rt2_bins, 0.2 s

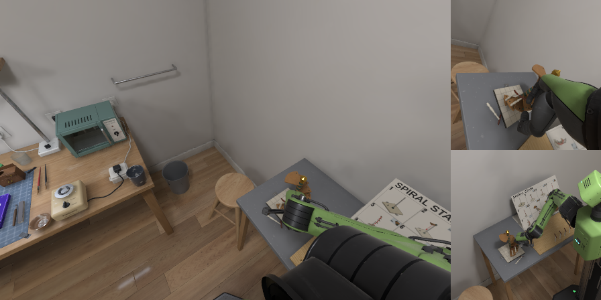R 276 -392 164, -8 -11 -99, 65 -76 3, 10, tips 17 29 106, 18 64 108, 6 43 74, -10 40 66. Base. Head -29 46. Camera 119 -40 804, 61 -33 -72, -48 -88 0

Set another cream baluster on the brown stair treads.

0 128 128 128 128 128 128 233 128 127 128 128 128 128 129 128 128 128 128 128 128 128 147 128 128
